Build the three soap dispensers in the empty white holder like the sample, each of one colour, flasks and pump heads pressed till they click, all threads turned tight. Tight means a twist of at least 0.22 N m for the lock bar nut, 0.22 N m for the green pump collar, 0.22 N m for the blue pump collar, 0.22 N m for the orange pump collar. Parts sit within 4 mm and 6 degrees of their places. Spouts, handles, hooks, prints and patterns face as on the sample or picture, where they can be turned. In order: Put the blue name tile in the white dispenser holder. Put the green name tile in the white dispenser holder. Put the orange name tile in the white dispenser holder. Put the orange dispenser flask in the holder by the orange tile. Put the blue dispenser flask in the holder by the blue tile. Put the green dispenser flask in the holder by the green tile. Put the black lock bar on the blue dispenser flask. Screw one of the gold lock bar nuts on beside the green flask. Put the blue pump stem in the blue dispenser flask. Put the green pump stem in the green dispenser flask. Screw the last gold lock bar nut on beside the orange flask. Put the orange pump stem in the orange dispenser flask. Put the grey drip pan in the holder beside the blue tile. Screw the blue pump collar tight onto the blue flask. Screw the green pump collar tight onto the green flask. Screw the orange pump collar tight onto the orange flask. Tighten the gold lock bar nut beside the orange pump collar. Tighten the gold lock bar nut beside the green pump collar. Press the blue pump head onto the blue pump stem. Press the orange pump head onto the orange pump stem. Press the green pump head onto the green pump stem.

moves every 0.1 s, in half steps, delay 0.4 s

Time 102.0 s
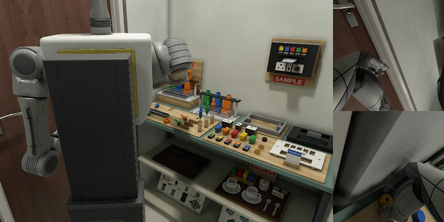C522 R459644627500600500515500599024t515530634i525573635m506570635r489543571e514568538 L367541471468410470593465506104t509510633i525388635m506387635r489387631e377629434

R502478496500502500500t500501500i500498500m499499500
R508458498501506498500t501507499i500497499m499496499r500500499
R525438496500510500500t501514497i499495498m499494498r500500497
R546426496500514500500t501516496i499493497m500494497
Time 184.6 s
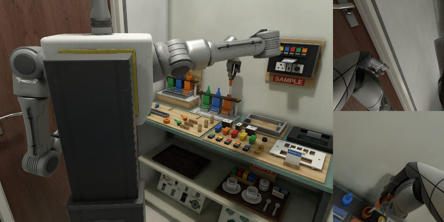C522 R599586591500600501563499578005t517539634i526560636m507561635r489544569e597525482 L367541471468410470594465506104t509510633i525388635m506387635r489387631e377629434

R496530498
R497530496
R498528499
R498524499e497512510
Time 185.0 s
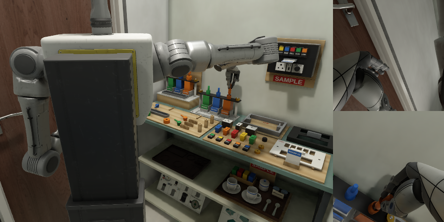C522 R599599591500600501563499578005t517539634i526560635m507561635r489544569e597531483 L367541471468410470594465506104t509510633i525388635m506387635r489387631e377629434

R497514496
hold
hold
hold
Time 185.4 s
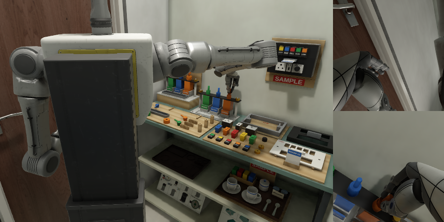C522 R598607591500600501563499578005t517539634i526560635m507561635r489544569e597535484 L367541471468410470594465506104t509510633i525388635m506387635r489387631e377629435

Rm499500500
Rt500501500m499500500
R498496499t500499500i500501500m500501500
hold
